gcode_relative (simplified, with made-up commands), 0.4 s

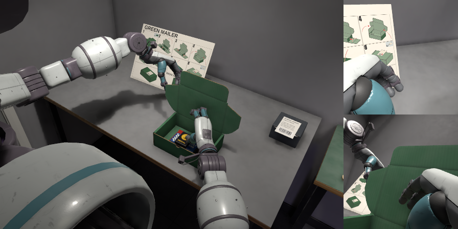R 707 49 102, 48 65 -59, 64 20 74, 81, tips 23 8 154, 30 110 154, 6 110 154. L 828 232 165, -17 -54 -82, -98 5 18, 71, tips 22 -13 153, 30 -104 155, 6 -104 154. Base. Camera -34 -365 900, 62 43 -66, 58 -81 2

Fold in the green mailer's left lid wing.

T1 G91 G1 X0.0 Y0.0 Z0.0 A0.0 B0.0 C0.0 S99.9
T1 M100 (thumb) -0.3 3.6 -0.6
T2 G91 G1 X-6.2 Y-16.1 Z-2.4 A-1.8 B0.6 C-0.6 S72.0
